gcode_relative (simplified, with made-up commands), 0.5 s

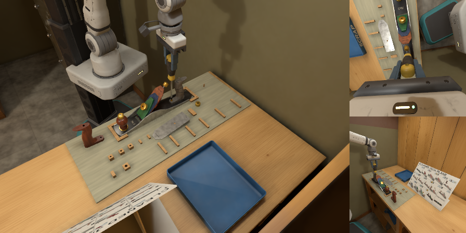R 499 -55 1026, 0 0 -100, -92 38 0, 31. Camera 893 -594 1510, -38 54 -75, 81 58 1

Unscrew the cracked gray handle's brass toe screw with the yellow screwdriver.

G91 G1 X2.0 Y0.9 Z0.2 A0.1 B0.3 C64.3 S21.5
